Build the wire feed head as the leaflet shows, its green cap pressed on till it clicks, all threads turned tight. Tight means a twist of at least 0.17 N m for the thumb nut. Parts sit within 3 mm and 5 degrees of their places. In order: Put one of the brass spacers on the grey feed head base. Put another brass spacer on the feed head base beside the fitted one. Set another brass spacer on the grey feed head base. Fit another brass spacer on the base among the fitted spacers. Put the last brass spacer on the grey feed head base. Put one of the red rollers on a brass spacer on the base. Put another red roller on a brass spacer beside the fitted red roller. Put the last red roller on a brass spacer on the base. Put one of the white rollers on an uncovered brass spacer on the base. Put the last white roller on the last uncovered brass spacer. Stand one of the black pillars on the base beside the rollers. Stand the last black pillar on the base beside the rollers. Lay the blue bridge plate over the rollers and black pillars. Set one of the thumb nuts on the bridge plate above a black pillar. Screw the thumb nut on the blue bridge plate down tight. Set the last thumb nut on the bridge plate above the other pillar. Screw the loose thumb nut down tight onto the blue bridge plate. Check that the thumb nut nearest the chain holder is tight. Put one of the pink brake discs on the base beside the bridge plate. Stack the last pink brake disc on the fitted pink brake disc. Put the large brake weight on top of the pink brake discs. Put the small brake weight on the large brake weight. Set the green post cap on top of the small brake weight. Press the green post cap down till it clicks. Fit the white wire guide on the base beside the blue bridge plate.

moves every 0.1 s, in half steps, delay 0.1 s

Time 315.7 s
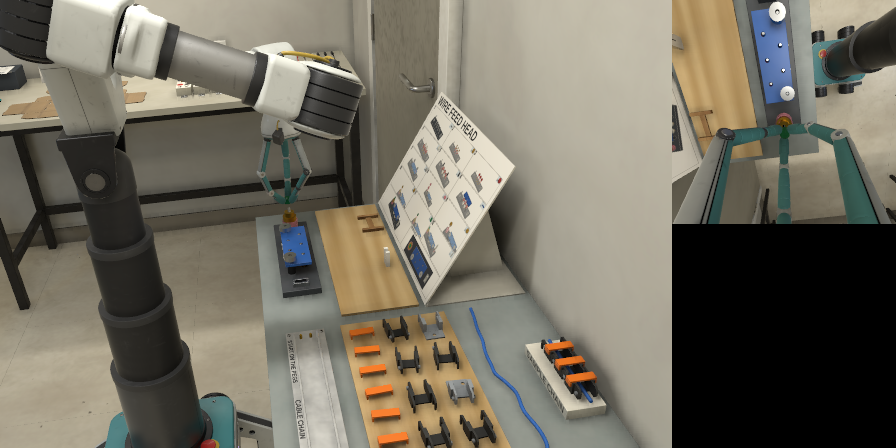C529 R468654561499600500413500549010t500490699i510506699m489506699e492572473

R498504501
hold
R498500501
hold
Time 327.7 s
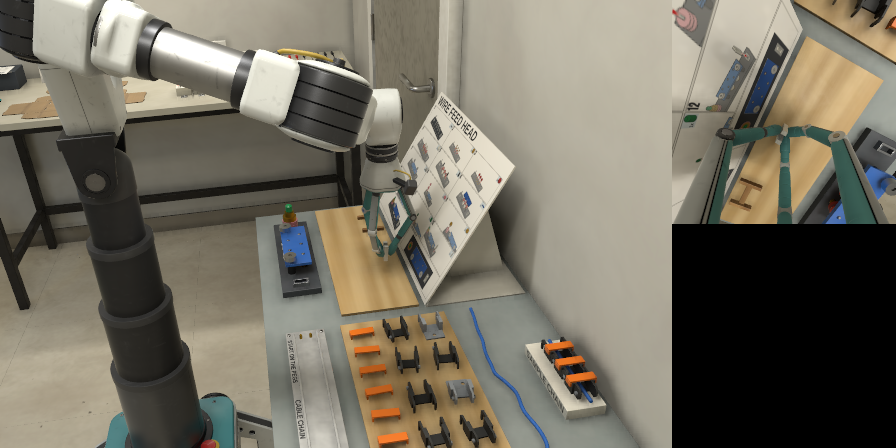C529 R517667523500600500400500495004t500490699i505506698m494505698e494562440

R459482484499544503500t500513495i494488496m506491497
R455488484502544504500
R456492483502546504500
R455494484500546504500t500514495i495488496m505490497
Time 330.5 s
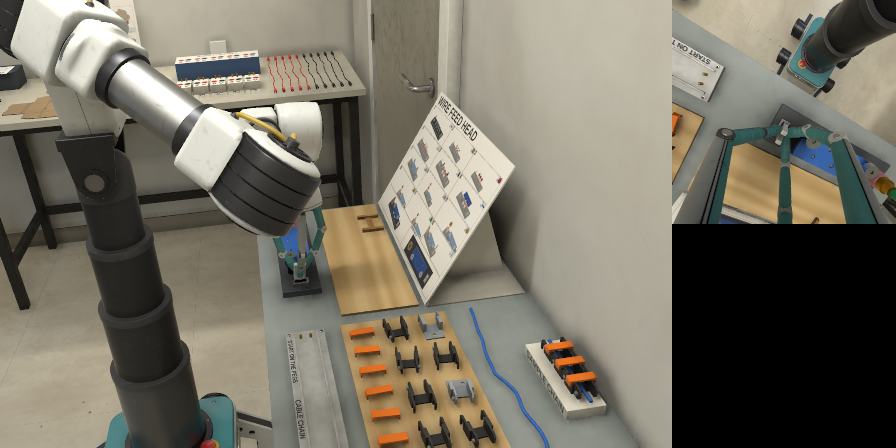C529 R476665506491600504485495599004t500490699i504506698m494506698e477575414

Rt500510497i494492497m506494497
Rm507493497
Rt500511496i493492496
R498500501499500498500
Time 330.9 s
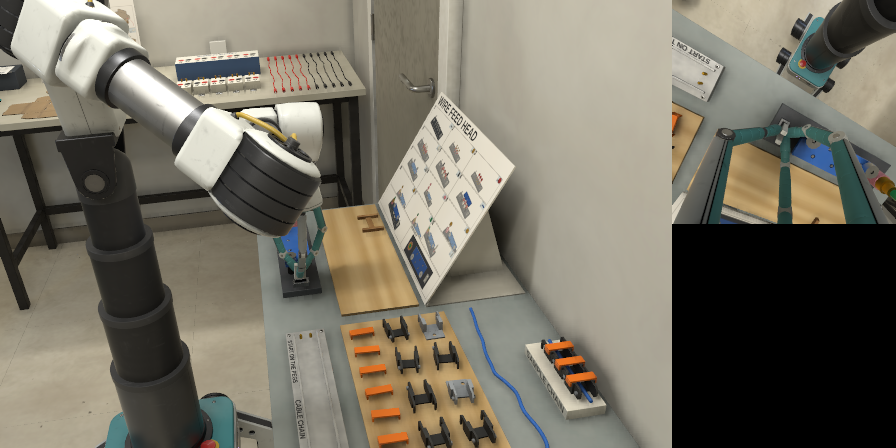C529 R476665506491600504485495599004t500490699i504506698m494506698e477575414

R498504501501500497500t500512496i493491496
R496504502m508492496
R496504502
R498504501499500498500i492491496
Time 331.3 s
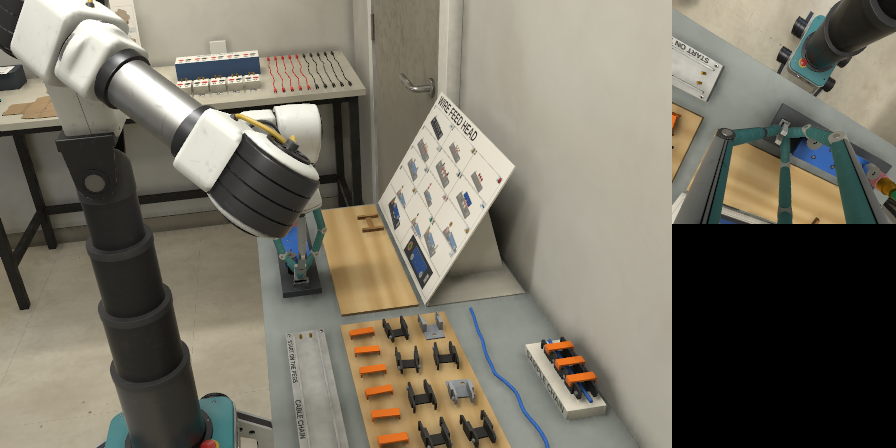C529 R476665506492600504485495599004t500490699i504506698m494506698e477575414

R498504501i492490496m509492496
R498502501t500513496
R500500500t500513495
R500500500497500499500
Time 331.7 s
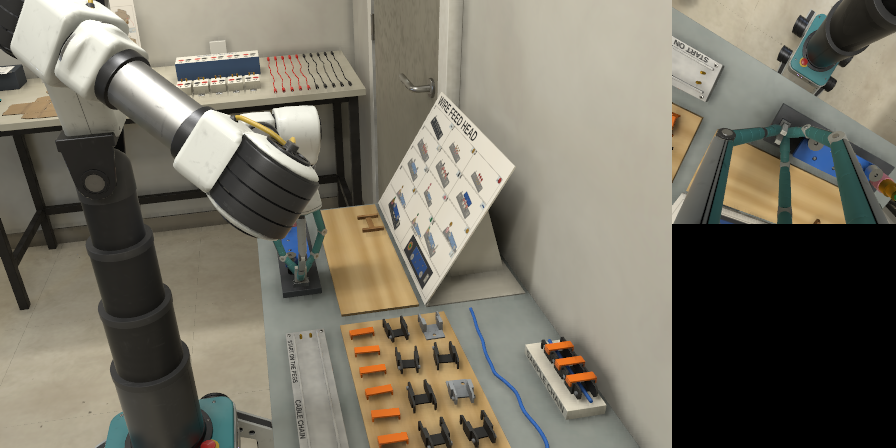C529 R476666506493600504485495599003t500490699i503505698m494505698e477576414

R501502502497500497500t500511496i494492497m507493497
R498502505493500494500t500509497i495494497m505495497
R496504506490500491500
R494506507487500490500m506494497
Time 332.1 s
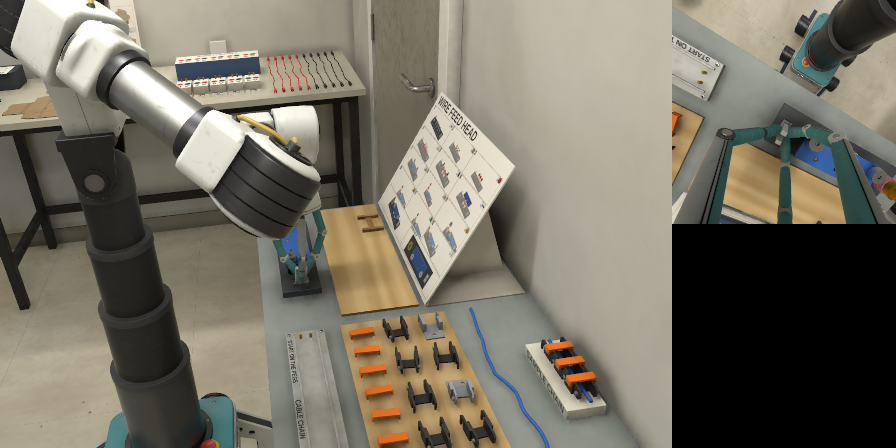C529 R476667506495600501485498599004t500490699i504506698m494506698e477576415

R494506507487500490500i494492497
R494506507490500491500
R495506504493500492500t500510496m507493497
R497504503
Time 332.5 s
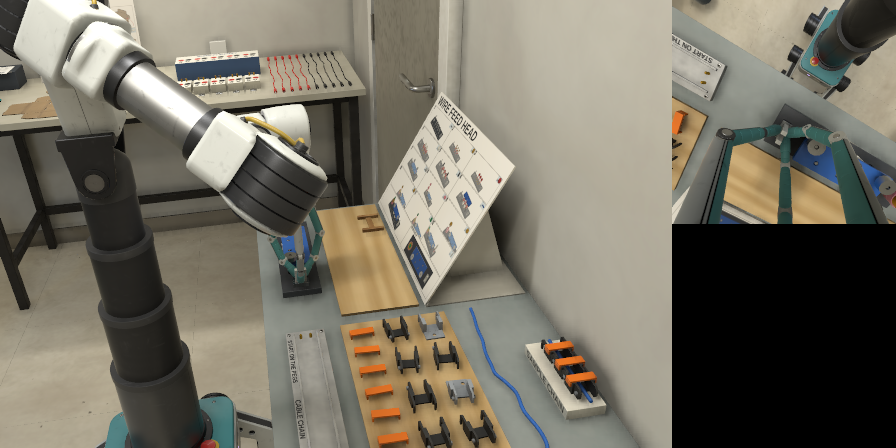C529 R476668506501600494485506599004t500490699i504506698m494506697e479579421

R497500503497500499500t500511496i493492496
hold
Rt500512496i492491496m508492496
Rm509492496
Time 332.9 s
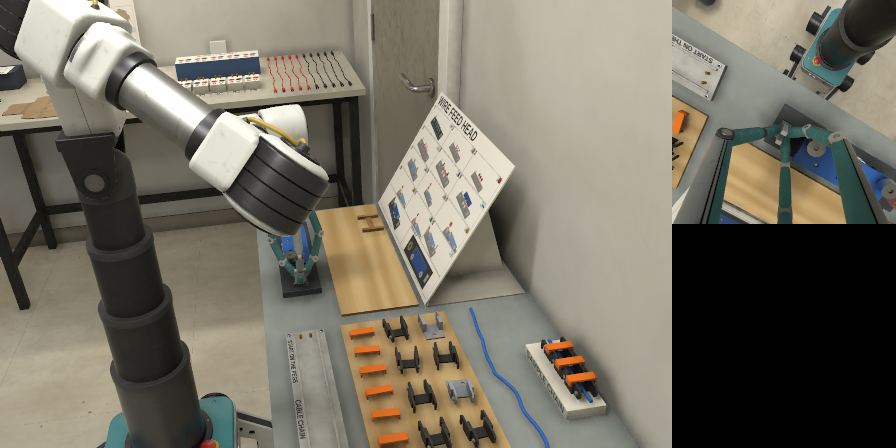C529 R476669506501600493485507599004t500490699i504506697m494506697e479580422

Rt500509497i494493497m507494497
Rt500503499i498498499m502498499
Rt500499500i501500500m499500500
R498498501t500499500i501501500m499501500
Rt500498500i502501500m498501500
Rt500498500i502501500m498501500
R498494501t500494499i507503500m494503500
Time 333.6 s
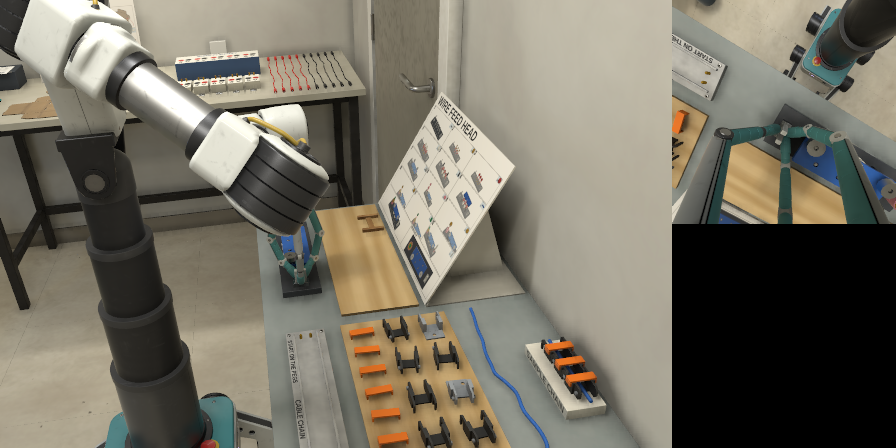C529 R476669506501600493485507599008t500487699i505507698m493507698e479580422

R498476501t500493500i511504501m491503501
R499456503t500494500
R502426504504500500500i506501502
R507406506507500501500i503500501m498501501
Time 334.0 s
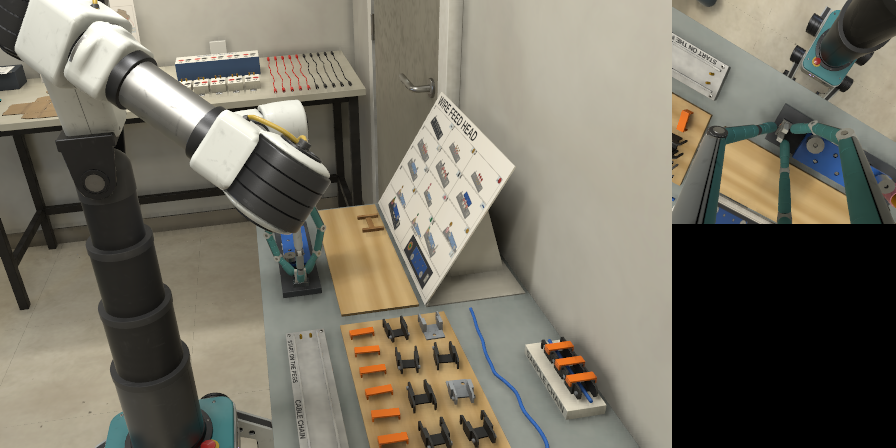C529 R476664506501600493485507599026t500480699i516511699m484510698e480577421

R512394508507500501500e518442475
R515396511508500503500i501500500m499500501
R516416513507500501500m499500500
R513438512
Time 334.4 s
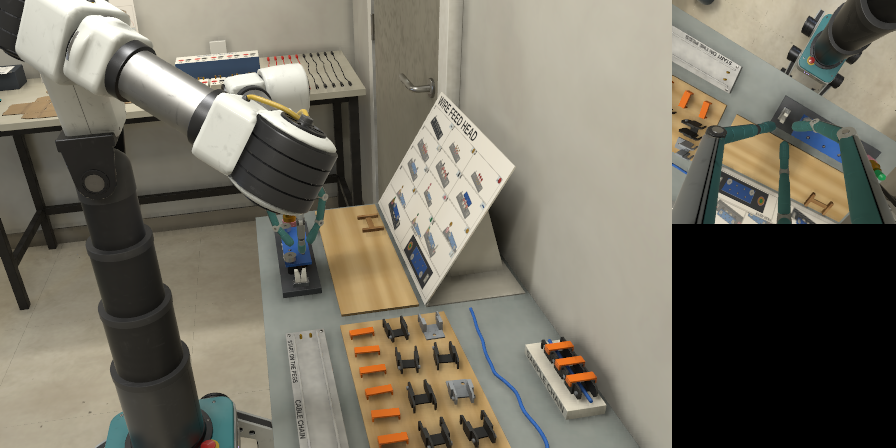C529 R478646508501600498485502599029t500479699i518511699m482511700e483568418

R507468508503500501500
hold
R499500503
hold
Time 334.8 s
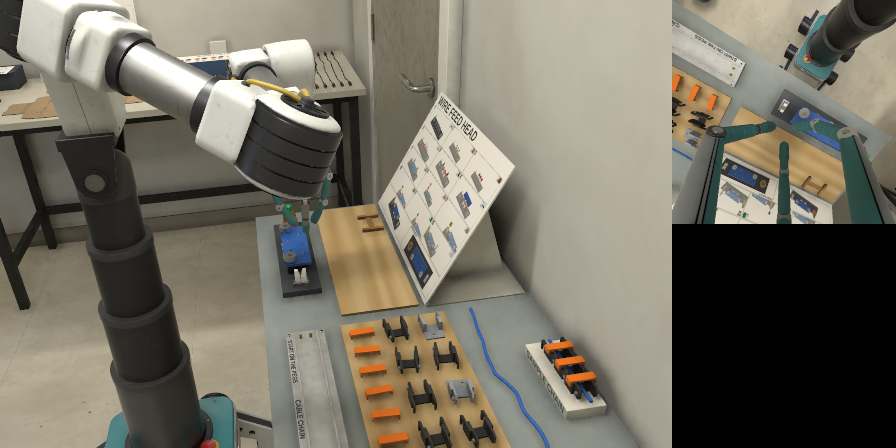C529 R480641509500600500485500599029t500479699i518511699m482511699e484566418

hold
hold
hold
hold
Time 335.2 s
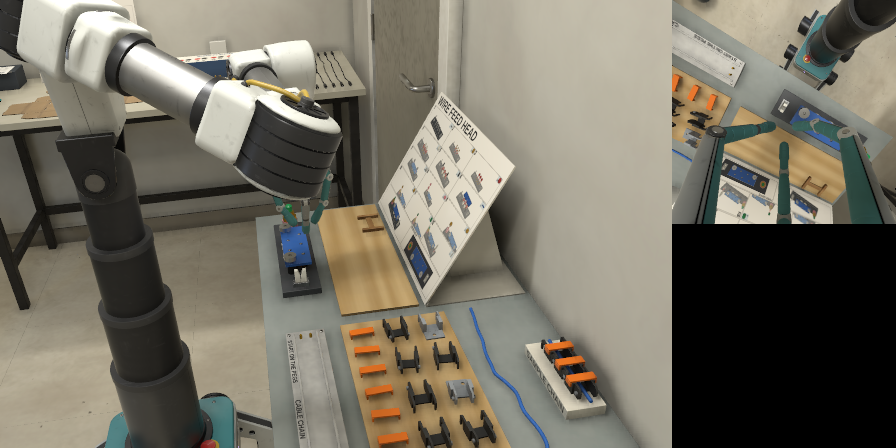C529 R480641509500600500485500599029t500479699i518511699m482511699e484566418

hold
hold
hold
hold
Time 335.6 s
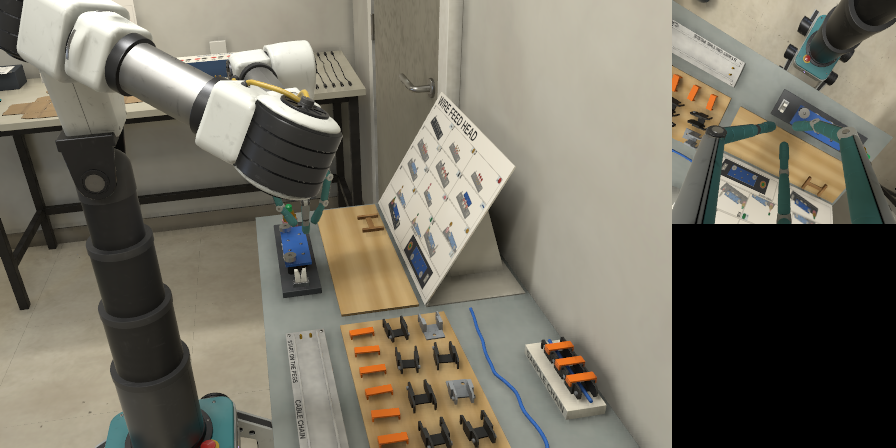C529 R480641509500600500485500599029t500479699i518511699m482511699e484566418

hold
hold
hold
hold
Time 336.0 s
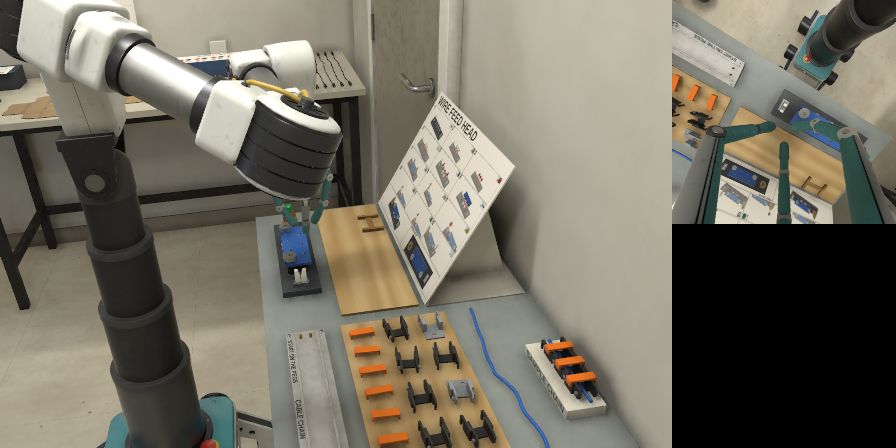C529 R480641509500600500485500599029t500479699i518511699m482511699e484566418

done
